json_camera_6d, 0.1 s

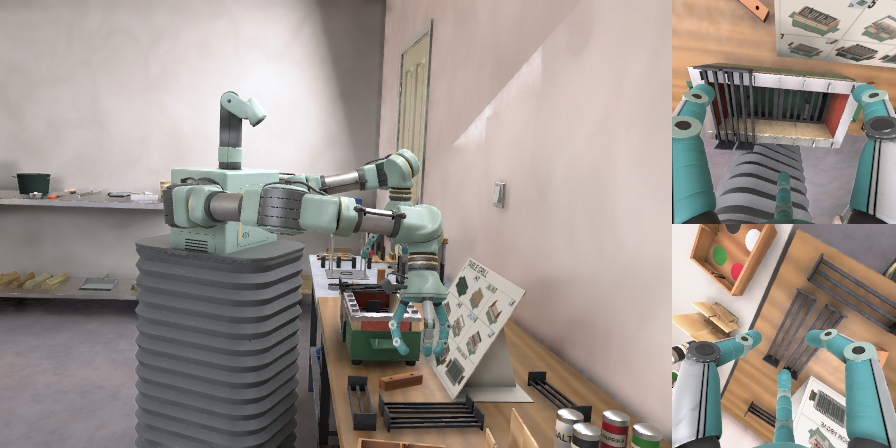R 168 240 1119, -3 98 -19, -5 19 98, 58, tips 0 -37 147, 32 18 147, -32 19 147. L 163 85 1557, -4 99 13, 63 12 -77, 142, tips 0 87 143, 76 -44 143, -76 -44 144. Base. Camera 517, 4 -99 -12
{"right": {"position": [0.168, 0.240, 1.119], "rotation": [-0.998, -0.037, -0.046, -0.052, 0.189, 0.981], "gripper": 0.058, "thumb": [0.000, -0.037, 0.147], "index": [0.032, 0.018, 0.147], "middle": [-0.032, 0.019, 0.147]}, "left": {"position": [0.163, 0.085, 1.557], "rotation": [0.778, -0.046, 0.627, 0.627, 0.125, -0.769], "gripper": 0.142, "thumb": [0.000, 0.087, 0.143], "index": [0.076, -0.044, 0.143], "middle": [-0.076, -0.044, 0.144]}, "base": [0.000, 0.000, 0.000]}

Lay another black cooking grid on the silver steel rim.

{"right": {"position": [0.167, 0.239, 1.120], "rotation": [-0.998, -0.036, -0.046, -0.052, 0.191, 0.980], "gripper": 0.058, "thumb": [0.000, -0.037, 0.147], "index": [0.032, 0.018, 0.147], "middle": [-0.032, 0.019, 0.147]}, "left": {"position": [0.163, 0.084, 1.558], "rotation": [0.779, -0.045, 0.626, 0.626, 0.124, -0.770], "gripper": 0.142, "thumb": [0.000, 0.087, 0.143], "index": [0.076, -0.044, 0.144], "middle": [-0.076, -0.044, 0.144]}, "base": [0.013, -0.014, 0.036]}
